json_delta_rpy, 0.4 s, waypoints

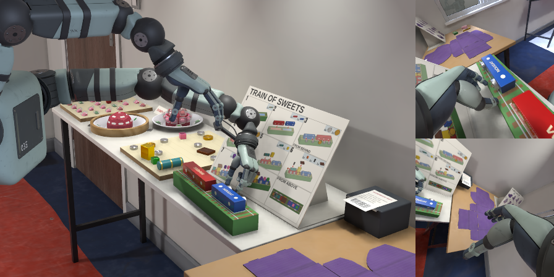R 551 -89 328, 0 0 -100, 100 0 0, 81, tips 13 -10 103, 18 89 104, 3 90 105, -11 90 102. L 613 163 64, -43 -27 -86, -60 80 5, 22, tips 12 -15 105, 12 -63 106, 6 -36 62, -8 -34 55. Base. Camera 729 -1238 685, -12 94 -33, 99 13 1

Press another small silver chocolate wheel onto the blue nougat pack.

{"right": {"position": {"x": -0.6, "y": -0.3, "z": 0.4}, "rotation": {"roll": 0.0, "pitch": -0.1, "yaw": 0.0}}, "left": {"position": {"x": -17.1, "y": 6.2, "z": 0.2}, "rotation": {"roll": 3.6, "pitch": 0.5, "yaw": 0.1}, "grip": 0.28, "thumb": {"thumb_x": 0.2, "thumb_y": 0.2, "thumb_z": 0.0}, "middle": {"middle_x": 0.0, "middle_y": -0.1, "middle_z": -0.7}, "ring": {"ring_x": 0.0, "ring_y": 0.0, "ring_z": 0.3}}, "base": {"forward": -0.1, "left": -0.3, "turn_left": -0.1}}
